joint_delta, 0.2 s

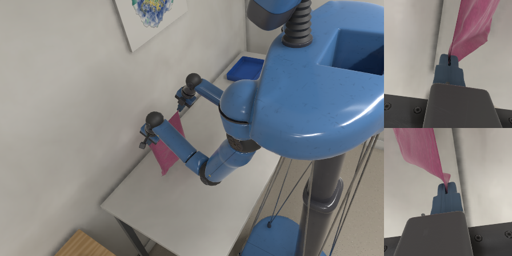R joints -8 23 99 0 -91 -83, 652 -139 1124, 50 7 -86, 86 -1 50, 2. L joints -9 23 98 0 -91 -82, 652 125 1123, 50 -7 -86, -87 0 -50, 2. Torso joints 838. Base. Camera -194 735 2086, 50 -54 -68, -82 -55 -16

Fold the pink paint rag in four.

R500499501500500500498 L500500501499500500498 B500500500
